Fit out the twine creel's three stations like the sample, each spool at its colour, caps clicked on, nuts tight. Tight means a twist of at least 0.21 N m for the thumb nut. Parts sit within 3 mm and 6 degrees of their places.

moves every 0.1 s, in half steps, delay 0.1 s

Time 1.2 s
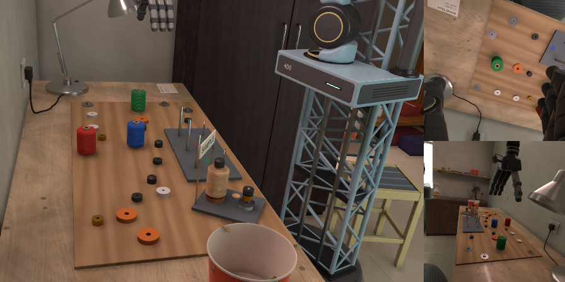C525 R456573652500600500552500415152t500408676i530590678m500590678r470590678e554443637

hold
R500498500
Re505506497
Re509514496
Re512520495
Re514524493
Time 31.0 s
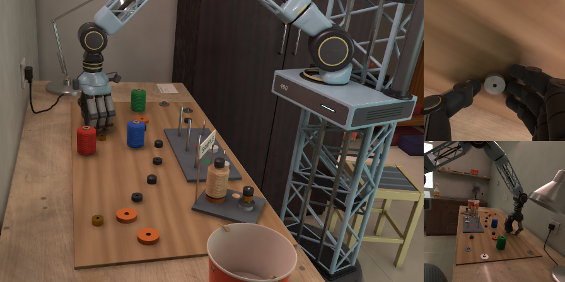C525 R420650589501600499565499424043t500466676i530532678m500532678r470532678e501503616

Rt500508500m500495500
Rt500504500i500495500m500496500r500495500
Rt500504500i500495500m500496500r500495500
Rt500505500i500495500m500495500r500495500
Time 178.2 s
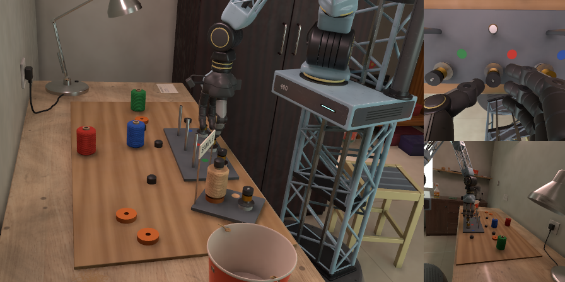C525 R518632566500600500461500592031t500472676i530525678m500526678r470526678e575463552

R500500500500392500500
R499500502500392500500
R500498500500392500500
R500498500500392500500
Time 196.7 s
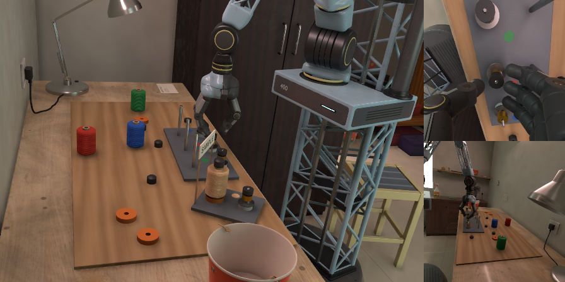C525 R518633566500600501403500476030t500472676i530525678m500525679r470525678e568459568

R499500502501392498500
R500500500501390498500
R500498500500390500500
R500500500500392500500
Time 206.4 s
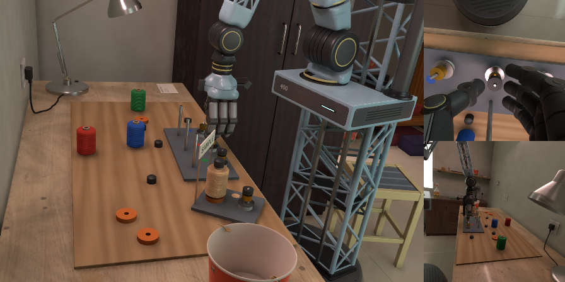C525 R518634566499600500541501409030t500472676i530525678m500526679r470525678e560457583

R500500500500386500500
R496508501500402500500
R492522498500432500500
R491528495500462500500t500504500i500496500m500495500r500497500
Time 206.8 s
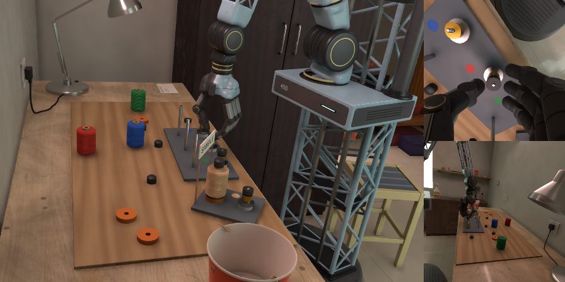C525 R518634567500600500594500465030t500472676i530525678m500526679r470525678e556458589

R496522499t500507500i500493500m500492500r500493500
R499510502t500510500i500490500m500499499r500490500
Rt500505500i500495500m500499499r500495500
Rt500500499i500494500r500495500
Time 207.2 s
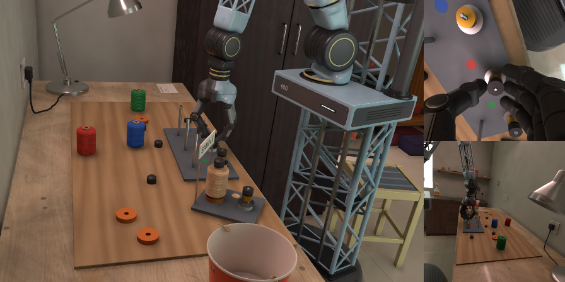C525 R517638566500600500598500482025t500478676i530518678m500525679r470518678e551460589

R500502500500500500500t500504498i500498499m500494498r500499499
Rt500512495i500495498m500490497r500495498
Rt500520492i500492496m500486496r500492496
Rt500521491i500492497m500485496r500492497
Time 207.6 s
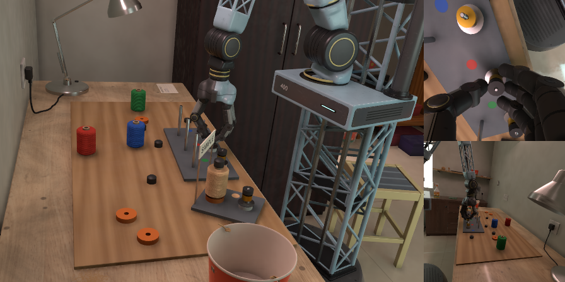C525 R517638566500600500598500482023t500479675i530513677m500526678r470514677e551460589

R502500501500508500500
R504500501500540500500t500519492m500484495
R503500503500574500500m500483495
R503500503500594500500
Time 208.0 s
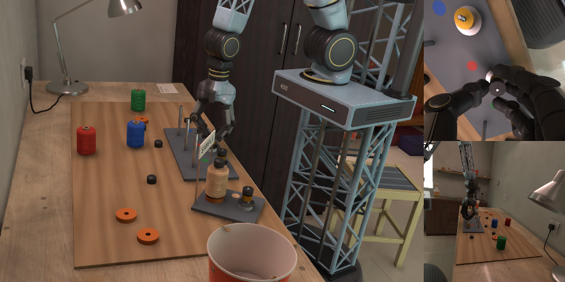C525 R516638566500600500594500465022t500481675i530506674m500526678r470508674e551460587

R503500503500598500500t500518493e521498462
R504500501500600500500
R504500501500600500500
R504500501500598500500
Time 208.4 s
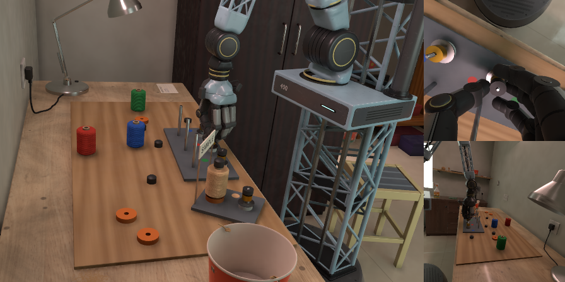C525 R517638567500600500549500413022t500482675i530506674m500527679r470508674e555460580

R504500501500596500500i500499500m500481495r500499500
R504500499502582501500
R502500499502568501500m500480494r500498500
R502500499500560500500t500517493
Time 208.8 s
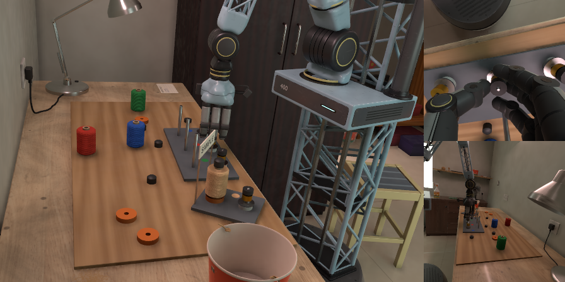C525 R518638567500600500490500401021t500483675i530506674m500527679r470507674e557461575

R502500499500558500500
R501500498500556500500
R501500498500556500500
R501498498500556500500e516504471
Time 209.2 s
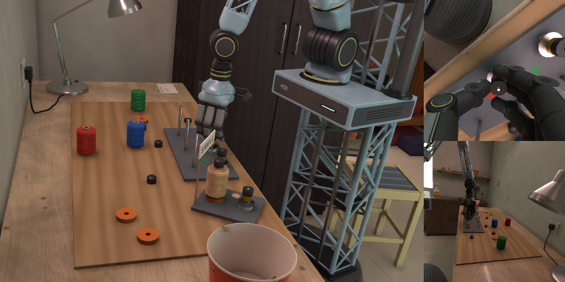C525 R518638567500600500451500413020t500484675i530505674m500527679r470506674e559461572

R501500498500558500500
R501500496502558501500i500499500m500478494
R501498498502556501500
R501500498500556500500
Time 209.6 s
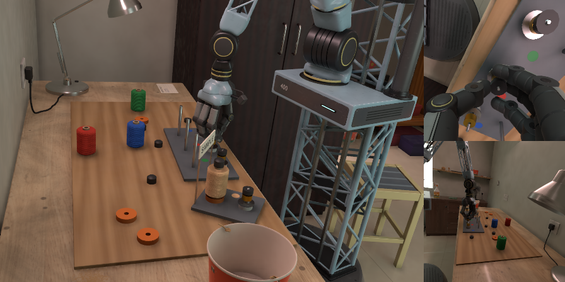C525 R518638567500600500421500438020t500484675i530505674m500527679r470506674e562462566

R501500498500556500500
R498500499500544500500
R498500499500528500500
R498500499500520500500
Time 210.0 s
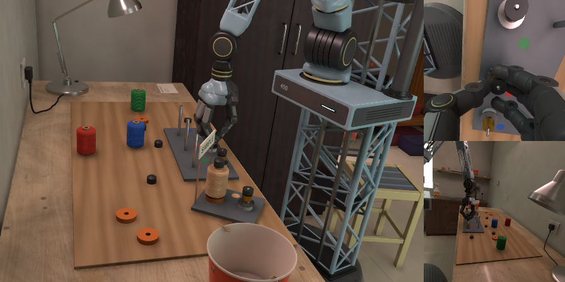C525 R519638567500600500405500468020t500484675i530505674m500527680r470506674e563462564

R498500499500520500500
R500500500500498500500
hold
hold
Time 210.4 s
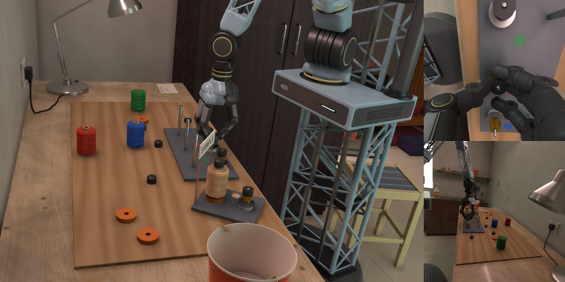C525 R519638567500600500404500471020t500484675i530505674m500527680r470506674e563462564

Ri500499500m500477492r500499500
hold
Rt500513495m500481494
Rt500505498m500493498
R500498500t500499500i500501500m500501500r500501500
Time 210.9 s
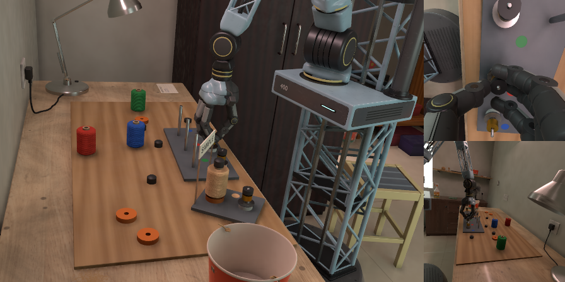C525 R519638567500600500404500471020t500484675i530504674m500527680r470505674e563462564

Ri500502500r500502500
Rt500499500
Ri500502500m500501500r500502500
Rt500498499i500504500m500502499r500504500
Rt500493499i500510501m500505499r500510501
